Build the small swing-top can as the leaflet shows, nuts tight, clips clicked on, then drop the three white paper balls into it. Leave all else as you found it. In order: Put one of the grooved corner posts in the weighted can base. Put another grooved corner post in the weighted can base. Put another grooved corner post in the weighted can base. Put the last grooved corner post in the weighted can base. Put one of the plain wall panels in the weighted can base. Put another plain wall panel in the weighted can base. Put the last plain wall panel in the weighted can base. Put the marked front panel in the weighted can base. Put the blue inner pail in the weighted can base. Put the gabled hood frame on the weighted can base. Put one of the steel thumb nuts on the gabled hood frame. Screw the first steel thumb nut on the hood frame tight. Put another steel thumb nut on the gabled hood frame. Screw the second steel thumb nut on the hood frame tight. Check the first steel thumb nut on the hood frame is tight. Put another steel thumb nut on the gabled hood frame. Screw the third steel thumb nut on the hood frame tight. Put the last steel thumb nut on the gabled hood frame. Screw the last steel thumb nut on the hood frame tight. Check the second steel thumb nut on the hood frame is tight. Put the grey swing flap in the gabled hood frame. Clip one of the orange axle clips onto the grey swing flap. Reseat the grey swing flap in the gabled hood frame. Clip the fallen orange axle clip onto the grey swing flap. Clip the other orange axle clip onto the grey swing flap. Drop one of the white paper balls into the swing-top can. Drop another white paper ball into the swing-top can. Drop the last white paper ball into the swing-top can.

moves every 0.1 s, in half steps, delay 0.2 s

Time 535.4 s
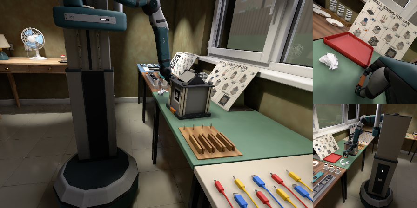C521 R545590522498598517599500511019t515522624i515569626m507543574e492455498

Rt501514497i502486496m500500497
Rt501516496i502485496
Rt501517496i502484496m500500497
Rm500500497
Rm500500497
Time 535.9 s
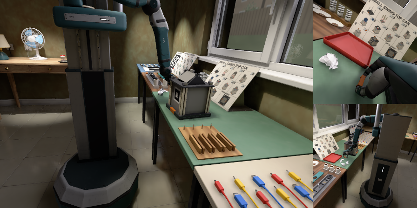C521 R545590522498598517599500511017t515524624i515567625m507543572e492455498

Rm500500497
hold
Rt501512497i501488496m500500498
Rt500504499i500496499m500500501
Rt500499500i500501500
Rt500497500i501503500
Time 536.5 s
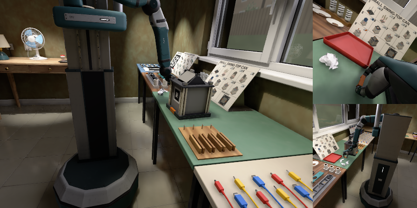C521 R545590522498598517599500511017t515524624i515567626m507543567e492455498

Rt500495500i501505500
Rt500492500i500509500m500500502
Rt501495500i500507500m500500504
Rt501499500i500504500m500500505
hold
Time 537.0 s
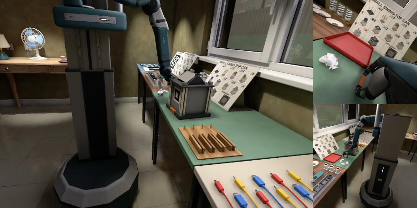C521 R545590522498598517599500511025t515518624i515573625m507543569e492455498

Rt500501500
hold
hold
R500486500
R500470500
R502452501
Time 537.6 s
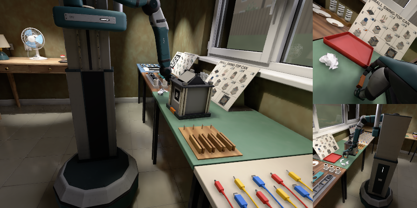C521 R545590522498598517599500511028t515517624i515577625m507543574e492455498

R500440500
R499424502
R500412500
R501406498
R502406497499500502500
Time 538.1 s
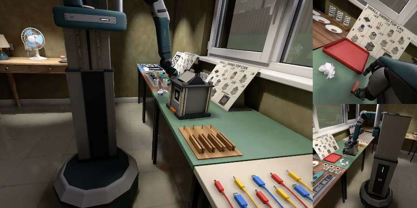C521 R545576522499598518599500511028t515517624i515577625m507543574e493441498

R510408487498502503500
R520412473496504507500
R534420457494506510500
R544430444493508512500
R551442432493508512500
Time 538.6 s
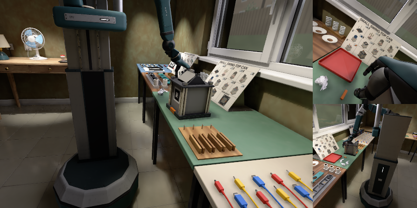C521 R547551519497599516600502509028t515517624i515577625m507543574e490417495

R554448427492508514500
R556450424492508514500
R553452420492508514500
R550452418494508515500
R547452419494506515500
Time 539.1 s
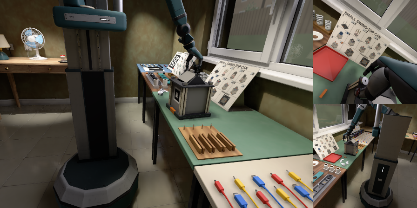C521 R560535501486599510599514501028t515517624i515577625m507543574e489407483

R544454417495506513500
R541454413496508514500
R538454411496508514500
R536454410496506514500
R533456411498506515500
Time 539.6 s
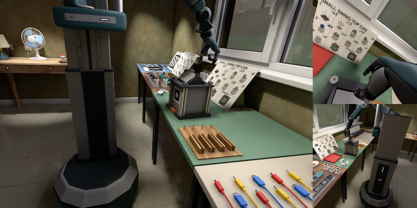C521 R572522479473596507596527493028t515517624i515577625m507543574e490407472

R532456410499506513500
R532456410499506513500
R531458411499506513500
R525466429500504512500
R517476450500502507500
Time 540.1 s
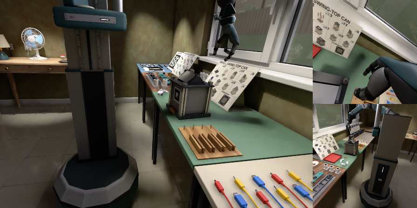C521 R581510455461592507591540486028t515517624i515577625m507543574e493417461

R509486473501502503500
hold
R498500499500500500500
hold
hold
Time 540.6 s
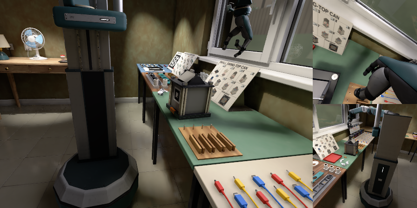C521 R585504443455589508588545484028t515517624i515577625m507543574e496431455

hold
R500498500
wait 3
Rt500497501i500504501m499500505
Rt500488501i503513501m499502521
Rt500478500i505522500m498523542
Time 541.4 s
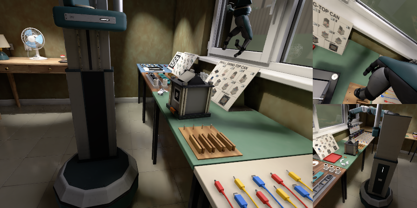C521 R585504443455589508588545484028t515517624i515577626m507543574e496430455

Rt500475498i506521499m500555545
Rt500481498i506514499m500554531
Ri504509498m502539511
Rm501520501
Ri501503499m501510499
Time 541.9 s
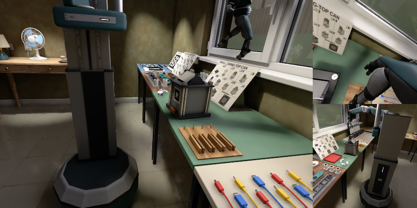C521 R585504443455589508588545484093t515489623i522603625m505593626e496430455

hold
hold
R480504486499502497500t500510501i500495501m500494500
R457508470499504495500t500517501i500488501m500488500
R434508455499508490500t500516501i500487501m500488500
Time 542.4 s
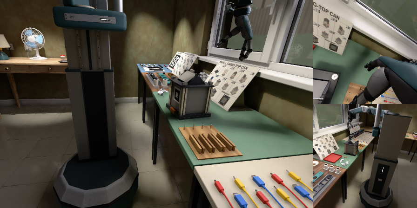C521 R585504443456589508588545484096t515488623i524606624m506606625e496430455

R418512446497510489500t500513500i500489500m500488500
R411514442495510488500t500514500i500489500m500488500
R410516443495512488500t500514500i500489500m500488500
R408516444495512488500t500514500i500489500m500488500
R408516444494512490500t500511500i500489500m500488500
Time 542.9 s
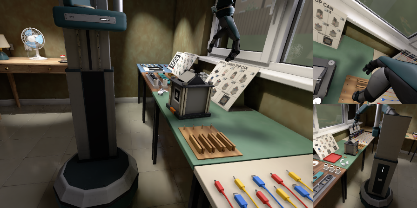C521 R565508430466594509590535475061t515511624i524587626m506588625e486403450

R406518448494512490500t500509500i500488500m500488500
R405518452494512490500t500508500i500487500m500488500
R403518456494512490500t500499500i500498500m500499500
R402518457493514489500t500505499i500496499m500497499
R400518461493514489500t500500499m500499500
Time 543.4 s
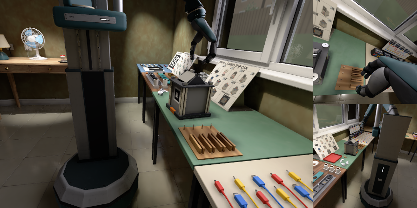C521 R541512416478597507590523463028t515526624i524569626m506570625e473389444

R399518467492514491500t500507499i500493499m500495499
R397518470492514491500t501510498i499492499m500493499
R396518472490514490500t500500501i500499501m500497501
R395518474490516490500t500501500i500501500m500499500
R400518477492516491500t499495502i501503501m500501501
